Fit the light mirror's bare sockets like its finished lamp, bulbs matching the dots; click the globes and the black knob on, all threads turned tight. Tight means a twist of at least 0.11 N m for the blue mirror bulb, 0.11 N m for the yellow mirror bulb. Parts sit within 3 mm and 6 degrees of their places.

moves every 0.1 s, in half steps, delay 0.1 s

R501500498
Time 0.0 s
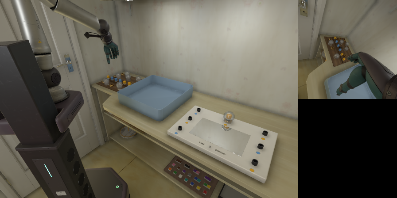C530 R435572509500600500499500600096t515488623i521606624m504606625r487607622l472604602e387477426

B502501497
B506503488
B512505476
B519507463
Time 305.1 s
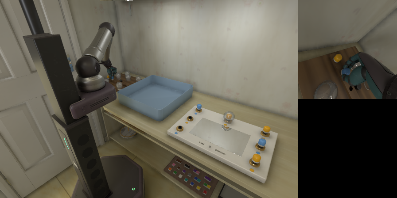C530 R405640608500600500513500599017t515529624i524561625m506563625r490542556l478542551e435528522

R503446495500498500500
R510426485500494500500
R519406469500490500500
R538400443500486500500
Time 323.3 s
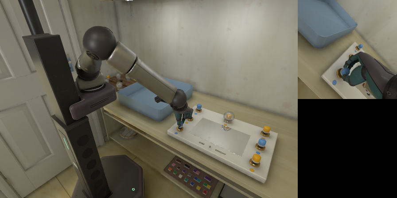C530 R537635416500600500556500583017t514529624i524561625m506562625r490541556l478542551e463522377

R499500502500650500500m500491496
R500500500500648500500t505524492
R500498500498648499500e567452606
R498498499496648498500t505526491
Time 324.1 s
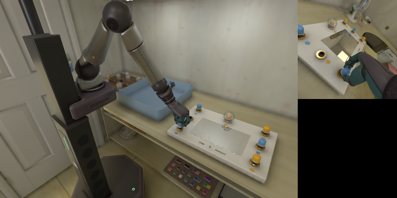C530 R537635416500600501580501441018t513529624i523561624m506562625r490543556l478542551e477507403

R496500500498650504500
R496500500498648504500e560556528
R496500500499648502500t507526491
R496500500499648502500
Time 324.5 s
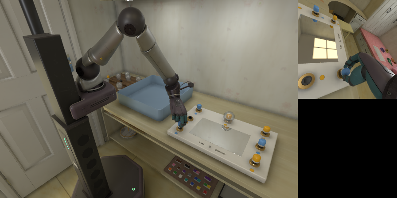C530 R537635415501600501512501401018t513529624i523561624m506562625r490543556l478542551e487514411

R496500500499648502500
R497500501501648503500t506527490i499491497m500490496e530574475
R497500501501648503500
R496500500502648501500
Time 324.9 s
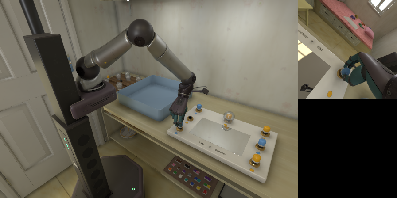C530 R537635415501600500429500429017t514530624i524562625m506562625r490543556l478542551e495527409

R496500500502648501500
R496500500502648501500e483556424
R496500500502650501500e461568389
R496500500502650501500e437578365
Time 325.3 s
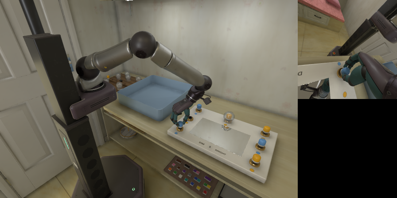C530 R537636416501600500400501502017t515530624i524562625m506562625r490543556l478542551e493536399

R496500500501650503500e419566366
R496500500502642501500e410544382
R496498500502604501500i498489496
R496498500502562501500
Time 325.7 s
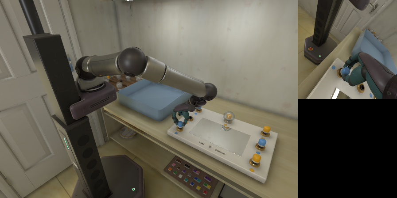C530 R537636416501600499431501572017t514530624i524562625m506562625r490543556l478542551e481543381

hold
hold
hold
hold
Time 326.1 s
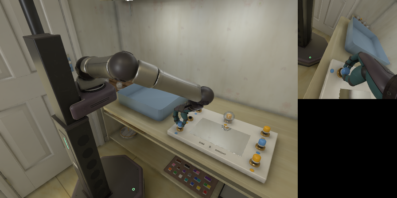C530 R537636415500600500445500584017t514530624i524562625m506562625r490543556l478542551e479544378

R497498501500498500500t504520494i498492498m500492497
R497498501500496500500t501507498i499497499m500497499
R497498501500486500500t500499500i500501500m500501500
R497498501500472500500t500497500i500503500m500503500
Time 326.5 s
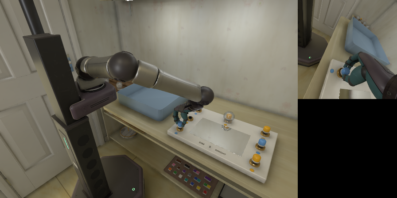C530 R537636416500600500444500583019t514529624i524563625m506563625r490543556l478542551e479544378

R499498502500436500500t500496500i500505500m500505500
R499498502500402500500t501495500i500507500m500507500r500498504l501498502
R499500502500378500500i500504500m500505500r500499504l501497503
R499500502499366502500t501499500m500502500r500498507l500499504
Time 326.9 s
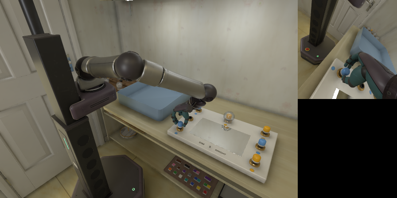C530 R537635416501600500418500558031t514524624i524569625m506570625r490541558l479540552e484545383

R499498502499362502500l500499503
R500496500497360501500i500501500r500499505
R500496500497358501500r500500502l500500502
R500496500498358499500r500500502l500500502e509462530
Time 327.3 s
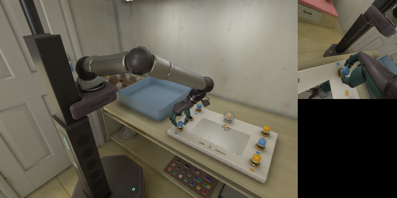C530 R537636416501600500401501486032t515523624i524570625m506570625r490540565l479539556e492544392

R499498502499358502500
R497498501499358502500l500500502
R497498501499358502500
R497498501500358500500l501500502
